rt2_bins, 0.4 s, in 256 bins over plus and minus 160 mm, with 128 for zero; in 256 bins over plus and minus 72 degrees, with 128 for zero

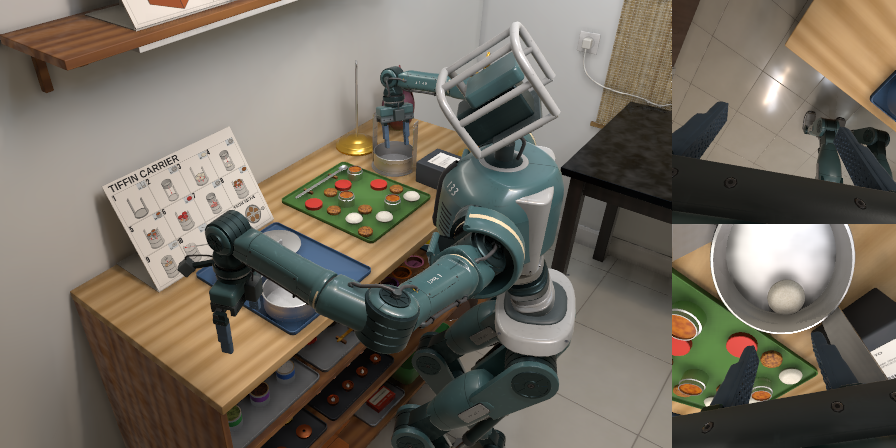R 383 -574 113, -15 22 -96, -81 -58 -1, 55. L 442 451 242, 1 1 -100, 0 -100 -1, 110. Base. Camera -2 1194 1050, 26 -78 -57, -95 -30 -3

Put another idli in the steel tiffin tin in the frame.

0 131 182 132 125 125 172 118 128 128 128 128 128 128 0 128 128 128
